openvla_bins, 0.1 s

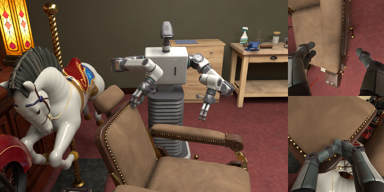R -58 50 1438, -53 82 -21, -38 -45 -81, 0, tips 0 -3 143, 12 3 146, -12 4 147. L 371 134 1562, -29 96 6, 33 4 94, 101, tips 0 60 146, 12 -59 147, -12 -59 147. Camera 1648, -3 -93 -38

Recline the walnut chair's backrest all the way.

126 130 128 132 131 132 0 128 127 128 128 128 128 128 127 128 128 128 128 128 128 129 205 128 128 128 128 128 128 128 128 128
